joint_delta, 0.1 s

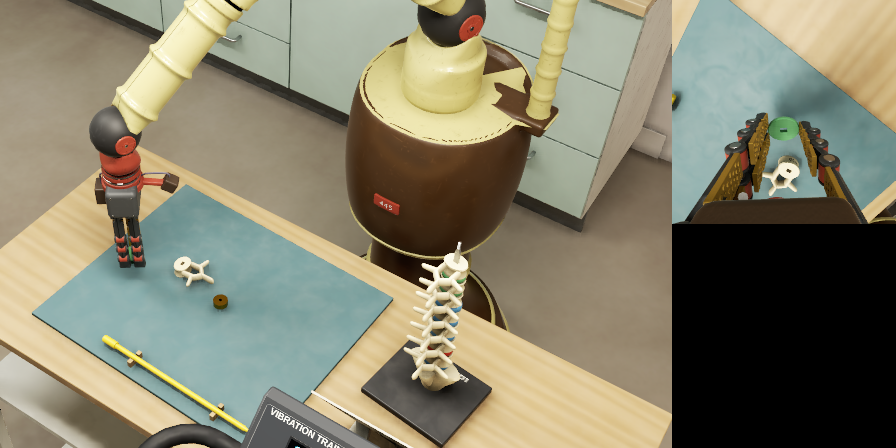R joints 23 35 28 70 0 47 29, 657 -264 78, -1 0 -100, -78 -63 1, 37. Torso joints 196. Base. Camera 1500 678 1417, -60 -37 -72, -57 82 5

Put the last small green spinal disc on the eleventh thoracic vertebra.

R498496501503500500500496 B500500500
